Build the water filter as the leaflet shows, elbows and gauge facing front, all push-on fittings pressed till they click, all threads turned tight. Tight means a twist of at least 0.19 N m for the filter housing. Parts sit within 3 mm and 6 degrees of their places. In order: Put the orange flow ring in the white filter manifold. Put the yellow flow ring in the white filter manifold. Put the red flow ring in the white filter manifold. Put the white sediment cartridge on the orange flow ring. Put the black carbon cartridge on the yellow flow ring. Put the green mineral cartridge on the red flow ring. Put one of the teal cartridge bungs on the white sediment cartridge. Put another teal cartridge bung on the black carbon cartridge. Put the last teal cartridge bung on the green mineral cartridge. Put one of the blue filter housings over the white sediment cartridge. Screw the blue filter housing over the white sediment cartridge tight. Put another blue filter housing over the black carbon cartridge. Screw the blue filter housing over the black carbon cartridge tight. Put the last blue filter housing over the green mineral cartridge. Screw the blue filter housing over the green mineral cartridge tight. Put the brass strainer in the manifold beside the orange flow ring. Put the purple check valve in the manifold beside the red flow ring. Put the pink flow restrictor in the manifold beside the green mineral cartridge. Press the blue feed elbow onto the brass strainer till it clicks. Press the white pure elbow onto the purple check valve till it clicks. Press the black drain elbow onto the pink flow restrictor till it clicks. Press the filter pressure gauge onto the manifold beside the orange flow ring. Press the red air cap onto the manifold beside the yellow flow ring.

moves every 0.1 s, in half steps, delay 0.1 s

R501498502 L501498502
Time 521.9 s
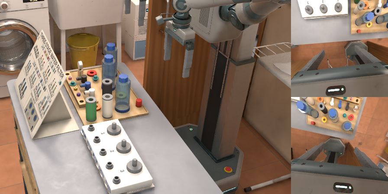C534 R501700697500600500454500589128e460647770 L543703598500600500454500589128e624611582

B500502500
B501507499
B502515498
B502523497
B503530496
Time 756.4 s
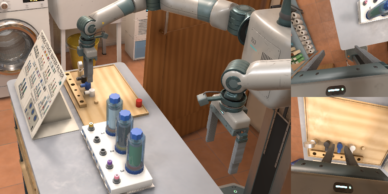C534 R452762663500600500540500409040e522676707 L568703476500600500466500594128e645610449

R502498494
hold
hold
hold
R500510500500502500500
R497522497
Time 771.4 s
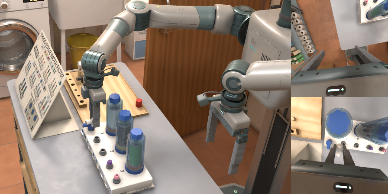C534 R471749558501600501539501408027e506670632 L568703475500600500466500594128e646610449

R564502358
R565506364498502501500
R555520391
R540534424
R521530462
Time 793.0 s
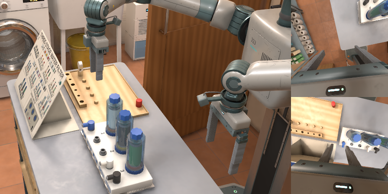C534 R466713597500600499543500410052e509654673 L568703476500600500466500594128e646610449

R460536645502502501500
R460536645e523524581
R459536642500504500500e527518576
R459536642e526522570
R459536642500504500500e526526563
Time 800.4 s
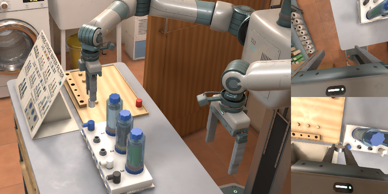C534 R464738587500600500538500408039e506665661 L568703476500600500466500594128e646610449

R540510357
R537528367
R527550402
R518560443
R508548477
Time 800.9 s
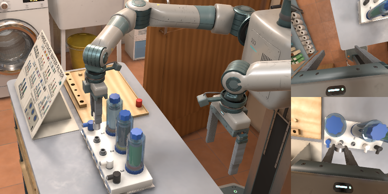C534 R471745560501600500539500408039e505669638 L568703475500600500466500594128e646610449

R503524497
hold
hold
hold
R499504502
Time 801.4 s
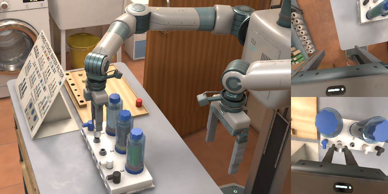C534 R471748560500600500538500408039e505671638 L568703475500600500466500594128e646610449

R499510504
R499518504
R499520504
R501520502
R501518502
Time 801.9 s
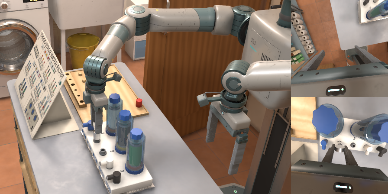C534 R471752560500600500538500408039e505674637 L568703475500600500466500594128e646610449

hold
R501504502
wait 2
R503506503
R503514505
R503520505
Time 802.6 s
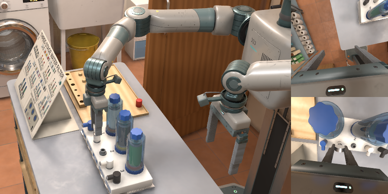C534 R471754560500600500538499408039e505675637 L568703475500600500466500594128e646610449

R504526507502500501500
R504534507
R504538507
R502540509
hold
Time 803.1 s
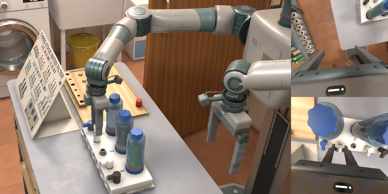C534 R471754560499600499538500408039e505675637 L569703475500600500466500594128e645610449

R504538507
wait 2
R503518505
R501500502
R501496502
R501496502500502500511
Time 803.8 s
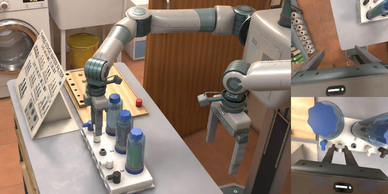C534 R471754560500600500538500408039e505675637 L568703475500600500466500594128e645610449

hold
R504496501500500500500
hold
hold
hold
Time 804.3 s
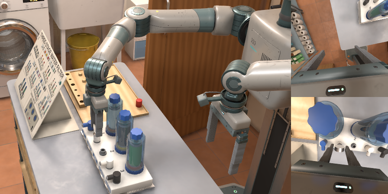C534 R471754559500600500538500408050e505675637 L569703475500600500466500594128e646610449

hold
hold
R503498505
hold
R500500506
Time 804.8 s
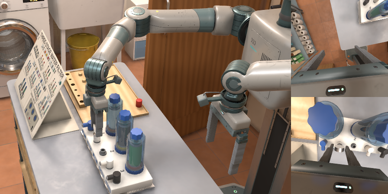C534 R471754560500600500538500408050e505675637 L568703475500600500466500594128e646610449

hold
hold
R501498502
hold
R501482502
R501456502
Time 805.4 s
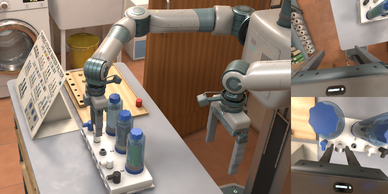C534 R471754560500600500538500408050e505674638 L568703475500600500466500594128e646610449

R505420505
R509390513
R515370527
R525366544e504422545
R536376566
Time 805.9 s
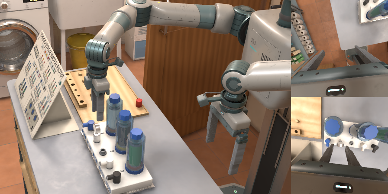C534 R473731563500600500538500408050e506661643 L568703475500600500466500594128e646610449

R545394585
R555424602501500498491
R563456617
R567492624
R569524625
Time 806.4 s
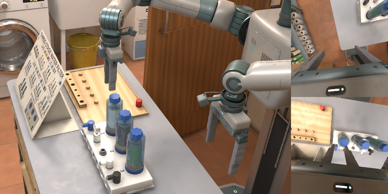C534 R485715585499600499538500408041e508652667 L568703475500600500466500594128e646610449

R566552620
R563576611
R559592603
R556598598e533548596
R556598598
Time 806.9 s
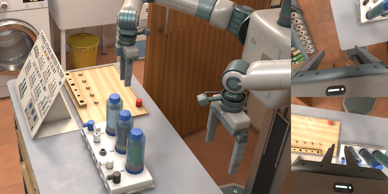C534 R498731609500600500538500408041e515661693 L568703476500600500466500594128e646610449

R556598598
R554598596502498501500
R551600593
R543596576
R530588550
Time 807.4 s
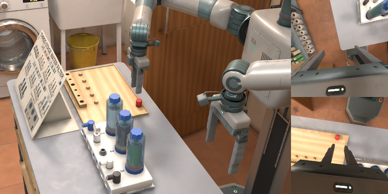C534 R509754630499600500539501408041e525673712 L568703476500600500466500594128e646610449

R518566526
R508538510
Re497500495
hold
hold
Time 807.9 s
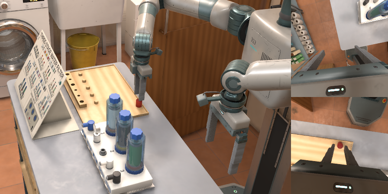C534 R511763633500600501539501408041e527676714 L568703476500600500466500594128e645610449

hold
R503510497498500499500
R502522494
R502536494498502499500
R501540496
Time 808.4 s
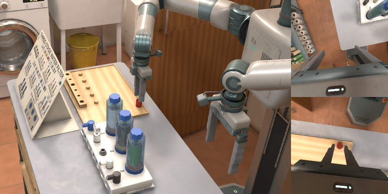C534 R511765632500600500539500408041e527677713 L568703476500600500466500594128e645610449

R502538501
R504530501
R504518501
hold
hold
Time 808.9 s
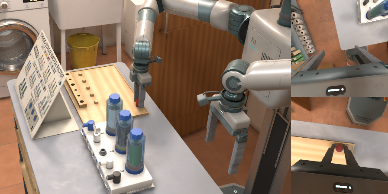C534 R511772632500600500538500408041e526681712 L568703476500600500466500594128e645610449

R500498500500500500460
hold
hold
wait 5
R502498499
hold
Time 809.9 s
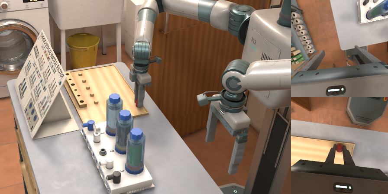C534 R511772632500600500538500408027e526681712 L568703476500600500466500594128e645610449

hold
R502498501
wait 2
R496470499
R486442492
R451428474e478462473
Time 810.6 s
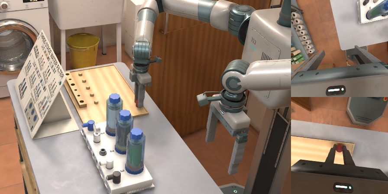C534 R511771631500600500538500408027e526680712 L568703476500600500466500594128e645610449

R416434452
R389446436
R380452425
R382454417
R388452411
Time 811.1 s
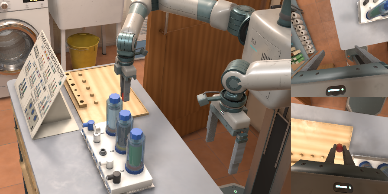C534 R490757619501600500538499408027e516673696 L568703476500600500466500594128e645610449

R401448402e452478381
R412446392e455476369
R432446379e461476363
R451448370e470476361
R474446362e478478361
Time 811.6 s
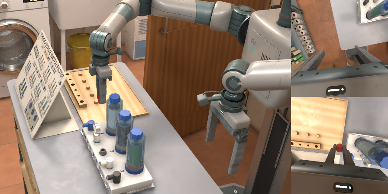C534 R469746596501600500538499408027e507668669 L568703476500600500466500594128e646610449

R495450360e485480359
R517458357
R531470357
R541488360
R546510365
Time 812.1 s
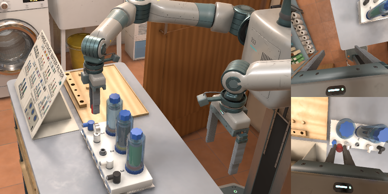C534 R470737564501600500538500408027e505665639 L568703475500600500466500594128e646610449

R544550386
R537586411
R525600447
R514590473
R507556491
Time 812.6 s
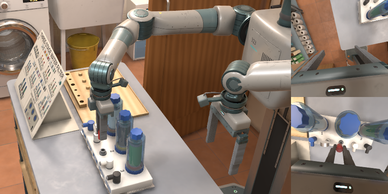C534 R478749543501600500538500408027e508672623 L568703475500600500466500594128e646610449

R504526499
hold
hold
R501498502
hold
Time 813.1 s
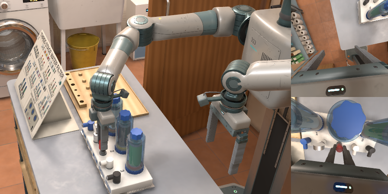C534 R478757542500600500538500408027e508677621 L568703475500600500466500594128e646610449

hold
R501498504
R500498506
hold
hold
hold
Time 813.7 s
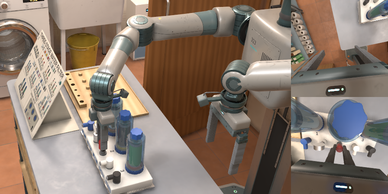C534 R478757542500600500538500408027e508677622 L568703475500600500466500594128e646610449

R503504503
R505512504
R505520505
R503522505
R503520505
R501518502
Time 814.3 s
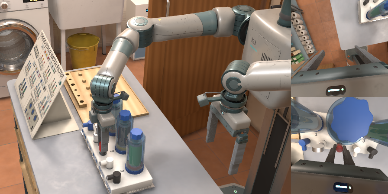C534 R478761543500600500538500408027e508679622 L568703475500600500466500594128e646610449

hold
hold
R501500502
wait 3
R503506505
R503512505
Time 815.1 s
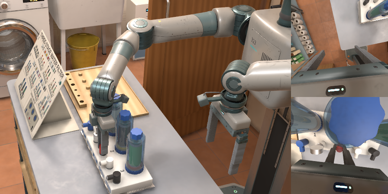C534 R478763542500600500538500408027e508680621 L568703475500600500466500594128e646610449

R503520505
R504526507
R504532507
R504538509
R504538509
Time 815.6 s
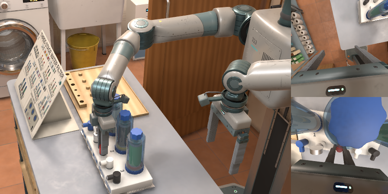C534 R478763542499600499538499408027e508680621 L569703475500600500466500594128e645610449

hold
hold
R503518505
R503500503
R501496502
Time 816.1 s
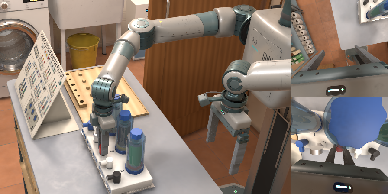C534 R478763542500600499538500408027e509680621 L568703475500600500466500594128e645610449

R501496502501500498511
hold
R503496503
hold
hold
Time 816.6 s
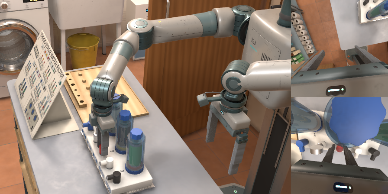C534 R478763542500600500538500408038e509680621 L568703475500600500466500594128e646610449

hold
R501468502
R501434502
R501390502
R505364505
R514350510
